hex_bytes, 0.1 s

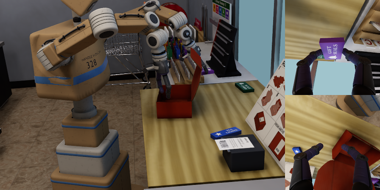R 57 521 1453, 8 99 7, -33 -4 94, 50, tips 0 -34 146, 0 32 146. L 288 563 1883, 44 89 11, -25 1 97, 49, tips 0 33 146, 0 -33 146. Base. Camera 669, -2 34 94, 100 7 0

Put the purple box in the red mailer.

8008008008008008009AA80080080080080080090281E73B8327F9855BA1800800800800800800800800800
